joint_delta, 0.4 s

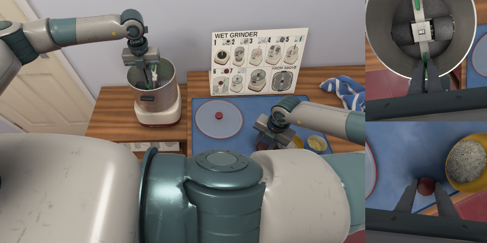R joints 46 83 -82 118 -113 62 -100, 378 -494 24, 0 0 -100, -64 -77 0, 41. L joints 85 12 -92 90 -95 87 -101, 601 -24 189, -1 0 -100, 2 -100 0, 7. Torso joints 793. Base. Camera 26 -210 767, 55 6 -83, 1 -100 -6

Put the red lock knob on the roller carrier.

R556515554563559600492460 L479498487491481482496519 B500500500
